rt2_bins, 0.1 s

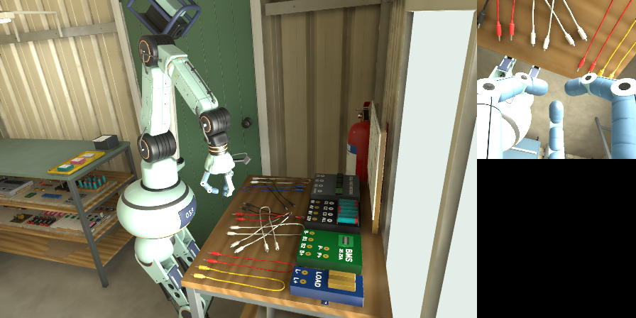R 319 -164 200, -4 3 -100, -16 -99 -2, 24, tips 0 -20 133, 17 10 132, -17 10 132. Base. Camera 714 -1020 711, -33 86 -39, 94 32 -9

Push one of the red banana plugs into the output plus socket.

0 128 119 119 127 128 105 212 128 128 128 128 128 128 128 128 128 128 128 128
